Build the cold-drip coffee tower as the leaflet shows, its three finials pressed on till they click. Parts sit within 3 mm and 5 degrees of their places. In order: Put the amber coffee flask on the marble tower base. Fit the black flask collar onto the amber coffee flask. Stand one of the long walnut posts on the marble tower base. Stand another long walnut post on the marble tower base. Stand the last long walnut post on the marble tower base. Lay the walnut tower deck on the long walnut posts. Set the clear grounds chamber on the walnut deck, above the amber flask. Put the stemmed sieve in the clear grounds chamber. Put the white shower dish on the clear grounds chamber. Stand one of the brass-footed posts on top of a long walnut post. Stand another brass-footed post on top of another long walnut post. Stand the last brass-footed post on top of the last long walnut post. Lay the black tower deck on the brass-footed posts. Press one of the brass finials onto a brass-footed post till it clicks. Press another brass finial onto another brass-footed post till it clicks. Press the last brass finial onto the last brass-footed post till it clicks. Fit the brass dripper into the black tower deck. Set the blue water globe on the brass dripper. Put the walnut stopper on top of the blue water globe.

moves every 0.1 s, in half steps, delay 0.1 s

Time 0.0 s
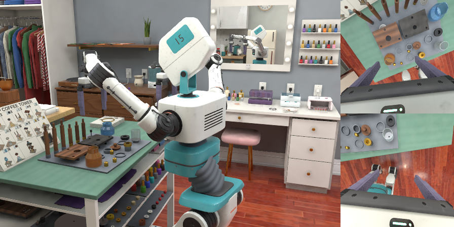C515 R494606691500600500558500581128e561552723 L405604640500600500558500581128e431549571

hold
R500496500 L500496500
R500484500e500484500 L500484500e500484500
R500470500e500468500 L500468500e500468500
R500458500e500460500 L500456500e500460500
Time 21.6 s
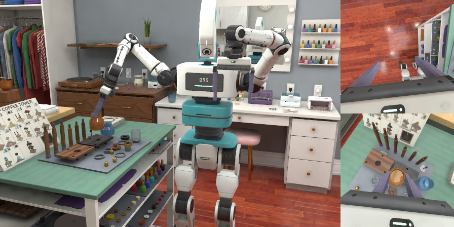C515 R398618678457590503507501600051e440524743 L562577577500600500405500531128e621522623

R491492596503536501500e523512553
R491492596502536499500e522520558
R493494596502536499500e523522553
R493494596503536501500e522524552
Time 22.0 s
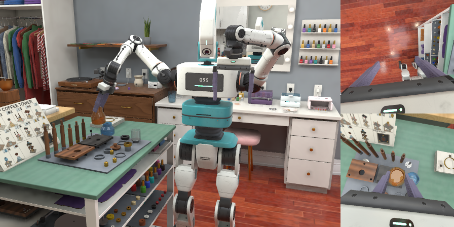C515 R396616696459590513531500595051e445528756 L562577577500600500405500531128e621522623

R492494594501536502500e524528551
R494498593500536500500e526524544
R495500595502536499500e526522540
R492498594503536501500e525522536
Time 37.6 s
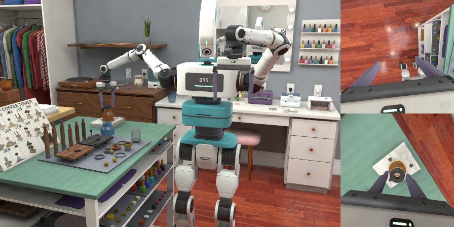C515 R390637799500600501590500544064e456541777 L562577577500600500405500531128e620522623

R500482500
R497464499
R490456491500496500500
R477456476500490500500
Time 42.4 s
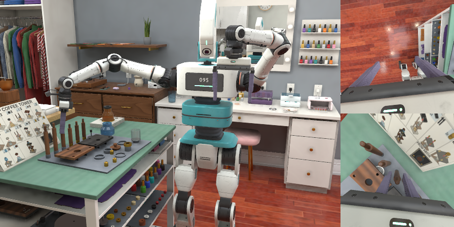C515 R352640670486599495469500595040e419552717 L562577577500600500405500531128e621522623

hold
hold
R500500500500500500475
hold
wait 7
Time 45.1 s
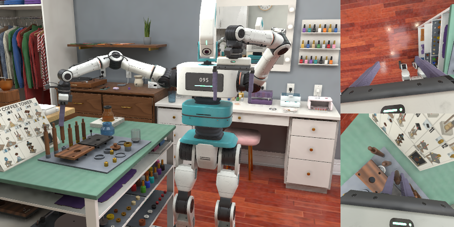C515 R352628670485599495469500595021e421547718 L562577577500600500405500531128e621522623

R489416546e512474517
R483430567502498499500
R481442581
R483458591
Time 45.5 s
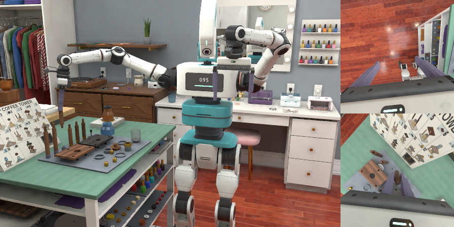C515 R350609679485599495468500595021e423542723 L562577577500600500405500531128e621522623

R485468596500498500500
R489478601
R491482603502498499500e511502543
R496488603
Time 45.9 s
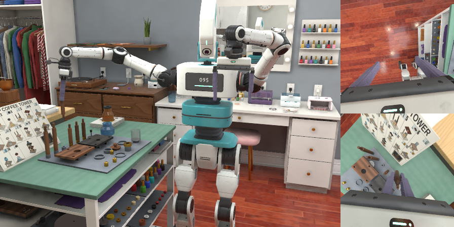C515 R346601700486599493467501594021e425543734 L562577577500600500405500531128e621522623

R500490604
R506496604502498499500
R509498605
R513500604503498501500e523498547
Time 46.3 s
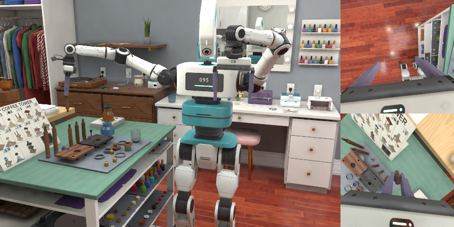C515 R346599723486599493465501594021e428545745 L562577577500600500405500531128e621522623

R516502602e524496545
R520504601502498499500e523502541
R524508600e525506540
R528512598e528506543
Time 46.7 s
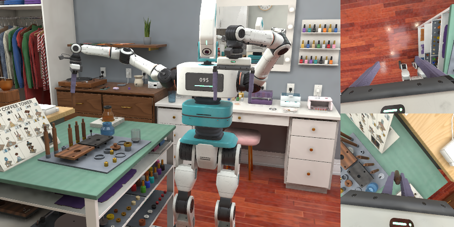C515 R349600746486599494464501593021e433545755 L563577577500600500405500531128e621522623

R532514597502498499500e530508543
R535514596e531508542
R539516594502498499500e533510541
R543520593e535512541
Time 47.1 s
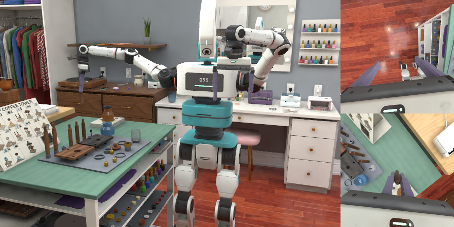C515 R356603768486599494462501593021e439547766 L562577577500600500405500531128e621522623

R546524590e535514539
R547530585502498499500e534514537
R550534582e536514536
R550540576500498500500
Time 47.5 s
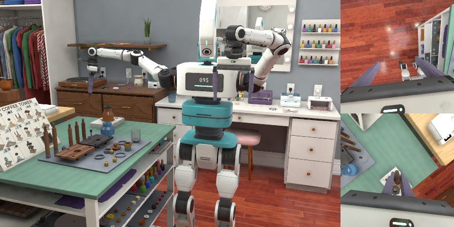C515 R364608786486599494462500592021e448550775 L562577577500600500405500531128e621522623

R546548565
R532556544
R516562522
R507558508
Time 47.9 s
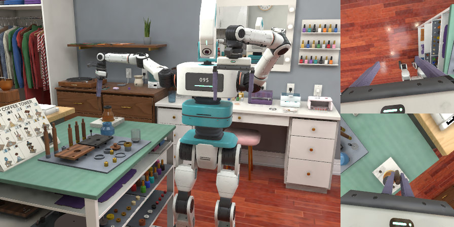C515 R375619803485599493460501592021e455556782 L563577577500600500405500531128e621522623

R503550501
R501534502
R500520500
R499508498
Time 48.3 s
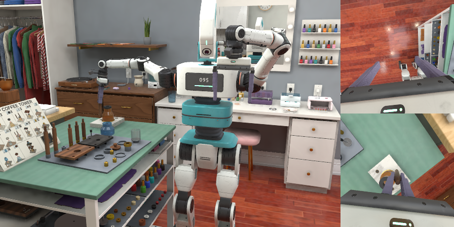C515 R376630804486599494460500592021e456561784 L562577577500600500405500531128e621522623

hold
hold
R500500500
hold
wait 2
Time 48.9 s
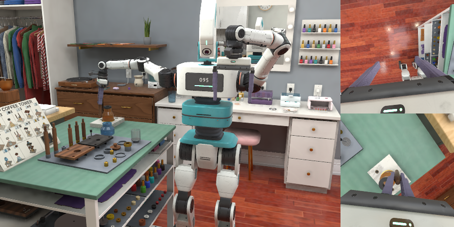C515 R375632804486599494460500592021e456562784 L562577577500600500405500531128e621522623

R500508500
R501516502
R498518501
R498514501
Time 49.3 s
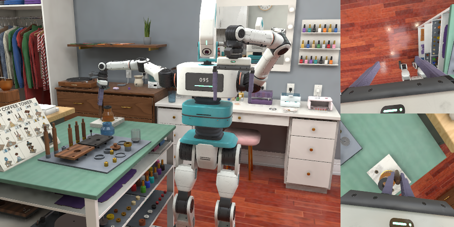C515 R376633804486599494460500592021e456563784 L562577577500600500405500531128e621522623

R500510500
R502512499
R500518500
R500518500
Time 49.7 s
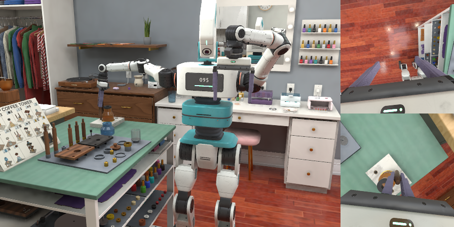C515 R376637804486599494460500592021e456565784 L562577577500600500405500531128e621522623

R500514500
R500510500
hold
R500502500
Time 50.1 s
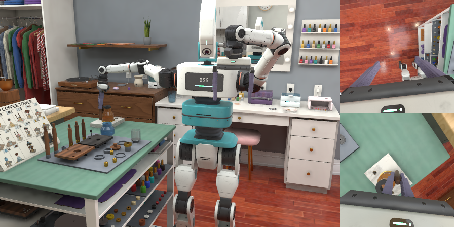C515 R375640804486599494460500592021e456566785 L562577577500600500405500531128e621522623

hold
hold
R501502502500500500511
hold
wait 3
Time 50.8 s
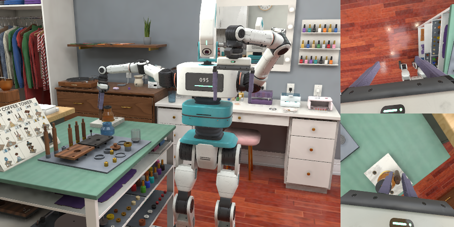C515 R376640804486599494460500592032e456566785 L562577577500600500405500531128e621522623

hold
R499482498500500500508
R499462498e497474497
R500438500
R500420500
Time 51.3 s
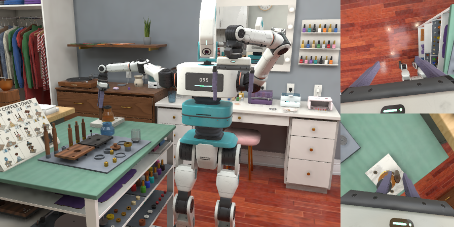C515 R375637804486599494460500592040e456564784 L562577577500600500405500531128e621522623

R500420500
R496430495
R479448477498502501500
R461464454499506503500
